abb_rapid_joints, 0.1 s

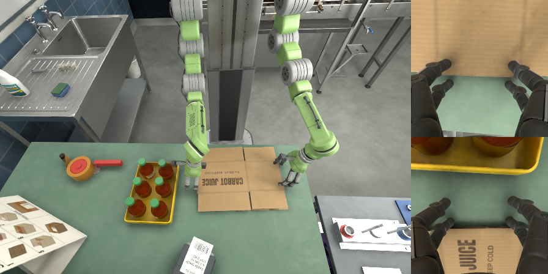R joints -2 3 41 47 26 -113 -142, 539 -228 18, 0 -19 -98, -100 -1 0, 88, tips 18 -52 147, 18 52 147, -18 52 146, -18 -52 146. L joints 10 0 64 17 53 -101 19, 535 182 22, 1 -37 -93, -100 -1 0, 87, tips 18 52 147, 18 -52 147, -18 -52 146, -18 52 146. Torso joints 826. Base. Camera 939 -124 897, -58 -3 -82, 1 100 -5
T_ROB_R: MoveAbsJ [-2.0,3.3,41.2,47.4,26.2,-112.7,-142.2], vmax, fine, tool0;
T_ROB_R: g_MoveTo 87.9;
T_ROB_R: Set_thumb [18.3,-52.2,146.7];
T_ROB_R: Set_index [18.4,51.7,146.6];
T_ROB_R: Set_middle [-18.4,52.1,145.9];
T_ROB_R: Set_ring [-18.4,-51.7,146.0];
T_ROB_L: MoveAbsJ [9.8,-0.4,64.0,16.7,53.2,-101.5,19.3], vmax, fine, tool0;
T_ROB_L: g_MoveTo 87.2;
T_ROB_L: Set_thumb [18.4,51.7,146.7];
T_ROB_L: Set_index [18.4,-51.5,146.9];
T_ROB_L: Set_middle [-18.4,-52.4,146.5];
T_ROB_L: Set_ring [-18.4,52.4,146.0];
Set_torso [825.9];
Set_base [0.0,0.0,0.0];

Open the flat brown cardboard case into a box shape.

T_ROB_R: MoveAbsJ [-2.3,3.6,40.6,47.0,25.7,-112.2,-142.1], vmax, fine, tool0;
T_ROB_R: g_MoveTo 88.2;
T_ROB_R: Set_thumb [18.3,-52.6,146.7];
T_ROB_R: Set_index [18.4,52.1,146.6];
T_ROB_R: Set_middle [-18.4,52.1,147.3];
T_ROB_R: Set_ring [-18.4,-52.5,146.6];
T_ROB_L: MoveAbsJ [9.8,-0.2,63.0,16.7,53.1,-100.6,18.6], vmax, fine, tool0;
T_ROB_L: g_MoveTo 87.3;
T_ROB_L: Set_thumb [18.4,51.8,146.7];
T_ROB_L: Set_index [18.4,-51.8,146.9];
T_ROB_L: Set_middle [-18.4,-51.8,146.9];
T_ROB_L: Set_ring [-18.4,51.9,146.9];
Set_torso [824.6];
Set_base [0.0,0.1,0.0];
